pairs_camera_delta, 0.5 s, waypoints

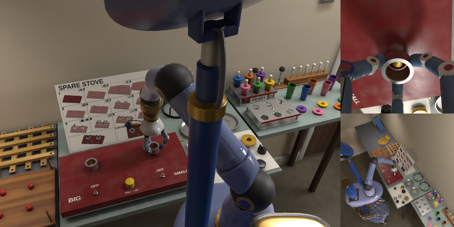R -69 133 1198, 1 78 62, 47 -55 69, 40, tips 0 -27 146, 24 14 146, -25 15 146. Base. Camera 948, -1 -78 -63

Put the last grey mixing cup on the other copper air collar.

position x=+0 y=+10 z=+8 rotation rx=+0.1 ry=-0.1 rz=+0.1 grip=-15 thumb thumb_x=+0 thumb_y=+3 thumb_z=-1 index index_x=-3 index_y=-2 index_z=-1 middle middle_x=+3 middle_y=-2 middle_z=-1
